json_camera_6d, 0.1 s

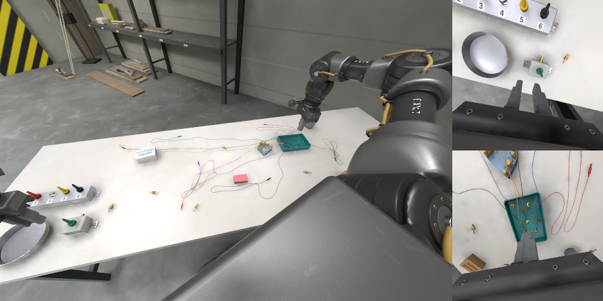R 369 -112 749, 1 67 74, -13 -73 67, 0. L -556 202 433, 0 67 74, 97 -18 16, 22. Base. Head -32 48. Camera 599, 0 -67 -74
{"right": {"position": [0.369, -0.112, 0.749], "rotation": [-0.991, 0.103, -0.087, -0.135, -0.734, 0.665], "gripper": 0.000}, "left": {"position": [-0.556, 0.202, 0.433], "rotation": [-0.245, -0.720, 0.650, 0.970, -0.183, 0.163], "gripper": 0.022}, "base": [0.000, 0.000, 0.000], "head": [-0.558, 0.837]}

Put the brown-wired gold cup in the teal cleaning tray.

{"right": {"position": [0.369, -0.112, 0.749], "rotation": [-0.991, 0.103, -0.087, -0.135, -0.734, 0.665], "gripper": 0.000}, "left": {"position": [-0.556, 0.202, 0.433], "rotation": [-0.245, -0.721, 0.649, 0.970, -0.182, 0.163], "gripper": 0.022}, "base": [0.000, 0.000, 0.000], "head": [-0.558, 0.837]}
